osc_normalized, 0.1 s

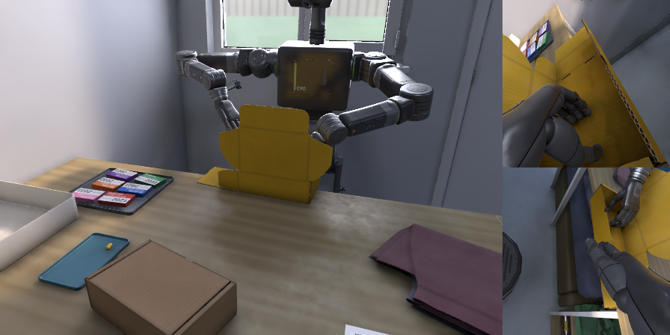R 302 -261 887, -5 -9 -99, 56 83 -10, 29, tips 56 104 74, 27 143 97, 4 154 102, -18 145 97, -39 120 89. L 505 16 818, 1 2 -100, -2 100 2, 46, tips 15 -16 124, 21 -76 126, 4 -78 125, -12 -78 122, -27 -80 109. Base. Camera 1518 174 1321, -88 -26 -40, -28 96 0

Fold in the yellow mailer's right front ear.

[0.009, 0.008, -0.122, 0.000, 0.013, -0.013, 0.39, 0.000, 0.000, 0.000, 0.000, 0.000, 0.000, 0.000, 0.000, 0.000, 0.000, 0.000, 0.000, -0.004, 0.015, -0.020, 0.000, 0.000, 0.000, 0.000, 0.000, 0.000, -0.13, 0.000, 0.000, 0.000, -0.001, -0.002, -0.006, 0.000, 0.000, 0.000, 0.000, 0.000, 0.000, 0.000, 0.000, 0.000, 0.000, 0.000, 0.000]
